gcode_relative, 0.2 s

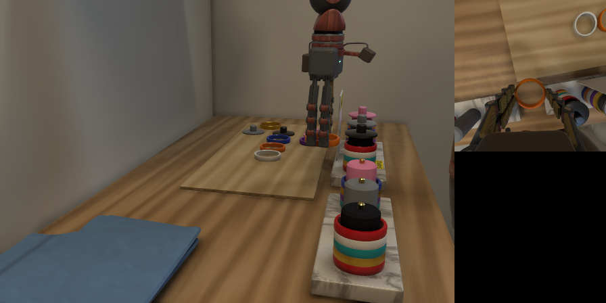R 482 45 136, 1 -1 -100, -24 -97 0, 71. Base. Camera 505 1030 372, 17 -95 -27, -98 -18 -1

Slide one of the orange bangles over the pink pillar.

G91 G1 X-20.8 Y38.3 Z18.1 A0.1 B0.5 C2.0 S63.9
